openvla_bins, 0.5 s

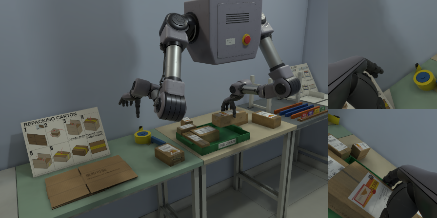R 411 28 1638, 6 95 32, -48 -25 84, 81, tips 15 0 125, 25 95 125, 5 96 125, -15 96 122, -37 88 109. L -162 3 1374, -9 83 56, 49 53 -70, 96, tips 15 12 123, 26 -105 124, 5 -106 125, -16 -106 122, -40 -102 103. Base. Camera 1548, -6 -95 -32

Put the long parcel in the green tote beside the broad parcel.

128 128 128 128 128 128 175 128 128 128 128 128 128 128 128 128 128 129 128 128 128 128 128 128 128 128 128 128 255 128 128 128 128 128 128 128 128 128 128 128 128 128 128 128 80 175 128
